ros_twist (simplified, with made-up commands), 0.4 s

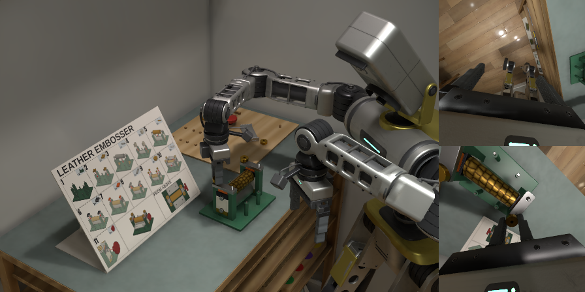R 439 -238 136, 0 0 -100, 8 100 0, 25. L 369 165 264, 0 0 -100, 0 -100 0, 110. Base. Camera 862 1045 1045, -27 -81 -51, -95 32 -1

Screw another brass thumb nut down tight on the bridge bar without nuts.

right_twist: {linear: {x: -0.001, y: -0.001, z: 0.000}, angular: {x: 0.00, y: -0.01, z: -2.20}}
right_gripper: {position: 0.000}
left_twist: {linear: {x: 0.000, y: 0.000, z: 0.000}, angular: {x: 0.00, y: 0.00, z: 0.00}}
left_gripper: {position: 0.110}
cmd_vel: {linear: {x: 0.000, y: 0.000}, angular: {z: 0.000}}
